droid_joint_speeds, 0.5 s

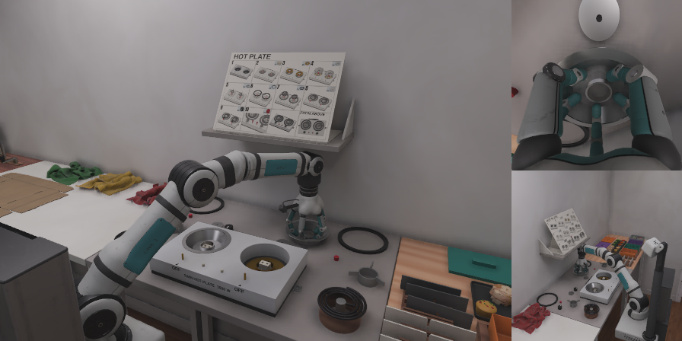R joints 26 41 58 0 78 -26, 682 -308 20, 3 0 -100, 100 0 3, 59, tips 0 -38 147, 34 -11 146, 22 30 146, -22 30 147, -34 -11 146. Torso joints 459. Base. Camera -315 -622 609, 84 43 -33, 45 -89 -1

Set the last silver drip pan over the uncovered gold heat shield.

[0.01, -0.01, 0.04, -0.01, 0.03, 0.00, 0.62, 0.000, 0.000, 0.000, 0.000, 0.000, 0.000, 0.000, 0.000, 0.000, 0.000, 0.000, 0.000, -0.005, 0.000, 0.001, 0.000, 0.000, 0.000, 0.000]
